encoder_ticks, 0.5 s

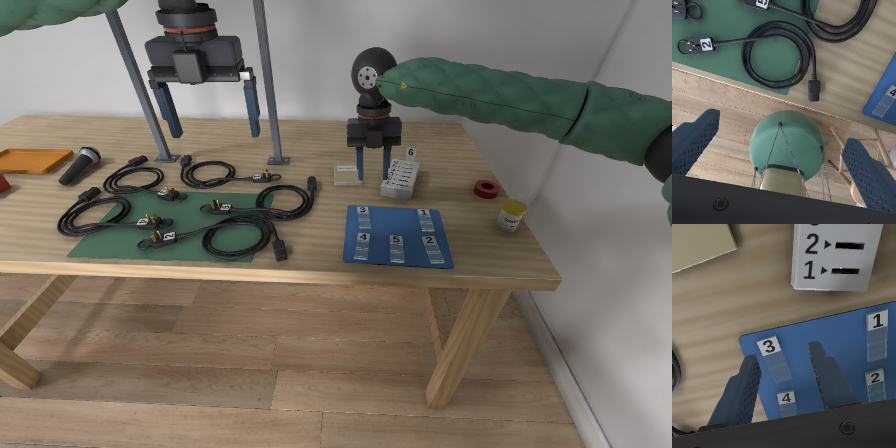R joints 92 36 -87 100 -84 99 71, 765 -106 91, -10 -5 -99, -9 -99 6, 44. L joints 112 49 -88 119 111 -99 72, 620 169 264, 0 0 -100, 0 -100 0, 110. Torso joints 475. Camera 147 -2 464, 76 -3 -64, -3 -100 0
3099,2457,1062,3191,1094,3177,2851,44,3317,2603,1050,3404,3313,922,2871,110,475

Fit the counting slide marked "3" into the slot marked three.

3086,2413,1012,3091,1314,3221,2768,44,3314,2603,1056,3405,3313,919,2873,110,474
